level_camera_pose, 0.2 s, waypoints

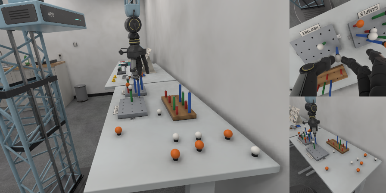R -57 195 983, 0 100 6, 34 -5 94, 14, tips 0 -19 174, 30 94 176, 0 18 177, -30 95 176. Camera 364, -3 32 95, 100 8 0
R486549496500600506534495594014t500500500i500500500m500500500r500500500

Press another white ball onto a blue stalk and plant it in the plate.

R486550496500600505533495594000t500535481m500447463
